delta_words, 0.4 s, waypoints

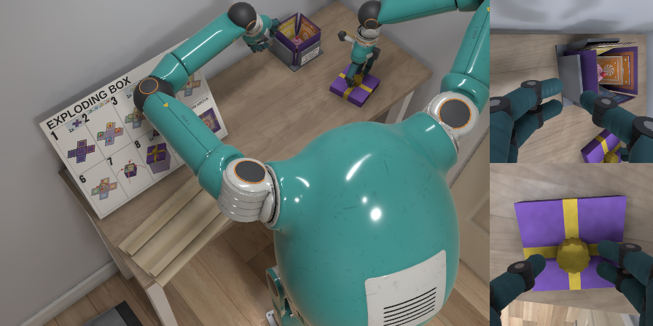R 325 1186 1027, 1 100 0, 61 0 79, 48, tips 0 -33 145, 12 32 146, -12 32 147. L 62 1102 1096, 30 81 51, 74 -53 41, 15, tips 0 17 145, 12 -16 147, -12 -16 147. Base. Camera 2021, 0 85 52, 100 0 0

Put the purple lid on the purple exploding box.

R down 13 tipaway 0 open 1t500500500i500500501m500500500 L right 0 tipaway 0 open 1t500500500m500500500 B500500500
